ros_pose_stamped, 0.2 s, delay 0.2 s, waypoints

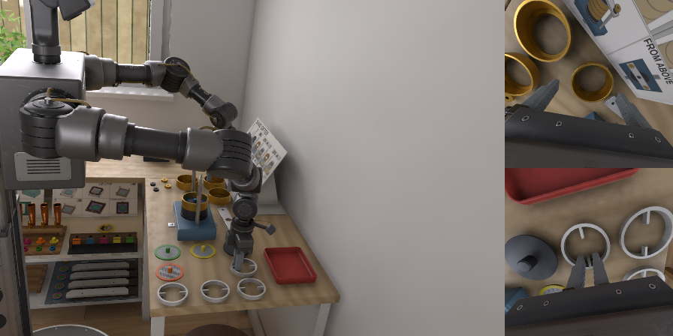R 559 -174 782, 0 0 -100, -8 -100 0, 15. L 614 272 836, 0 0 -100, 51 -86 0, 105. Base. Camera 162 -1164 1556, 35 85 -39, 94 -32 13
right_pose: {position: {x: 0.5588, y: -0.1736, z: 0.7816}, orientation: {x: 0.999, y: -0.040, z: -0.001, w: 0.001}}
right_gripper: {position: 0.0148}
left_pose: {position: {x: 0.6136, y: 0.2719, z: 0.8361}, orientation: {x: 0.965, y: 0.263, z: 0.001, w: 0.001}}
left_gripper: {position: 0.1054}
base: {forward: 0.0000, left: 0.0000, turn_left: 0.000}

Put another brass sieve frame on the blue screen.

right_pose: {position: {x: 0.5590, y: -0.1737, z: 0.7756}, orientation: {x: 0.999, y: -0.040, z: 0.002, w: -0.001}}
right_gripper: {position: 0.0030}
left_pose: {position: {x: 0.6130, y: 0.2721, z: 0.8364}, orientation: {x: 0.965, y: 0.263, z: 0.001, w: 0.001}}
base: {forward: -0.0001, left: 0.0000, turn_left: 0.001}
